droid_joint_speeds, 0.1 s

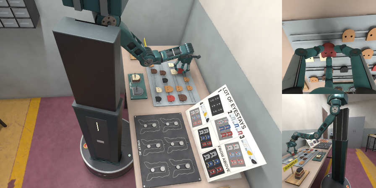R joints 61 32 67 29 -71 131, 380 -437 50, 0 -1 -100, -97 26 -1, 34, tips 0 -25 152, 21 12 152, -23 13 152. Torso joints 776. Base. Camera -618 -240 979, 60 4 -80, 19 -98 10

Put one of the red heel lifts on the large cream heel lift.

[-0.03, -0.67, 1.32, -0.09, -0.55, 0.38, 0.87, 0.000, 0.000, 0.000, 0.000, 0.000, 0.000, 0.000, 0.000, 0.000, 0.000, 0.000, 0.000, 0.00]
